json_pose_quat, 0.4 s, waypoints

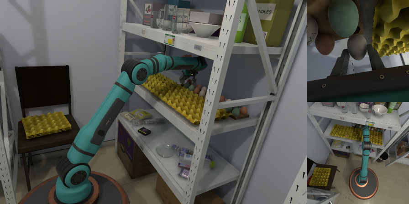R 628 -755 973, 68 19 -71, -27 96 0, 40. Base. Camera -827 -140 1410, 89 -24 -39, -22 -97 10
{"arm": {"position": [0.628, -0.755, 0.973], "rotation": [0.379, -0.125, 0.915, 0.053], "gripper": 0.040}, "base": [0.000, 0.000, 0.000]}

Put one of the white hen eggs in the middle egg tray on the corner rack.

{"arm": {"position": [0.613, -0.672, 1.003], "rotation": [0.380, -0.126, 0.915, 0.054], "gripper": 0.038}}
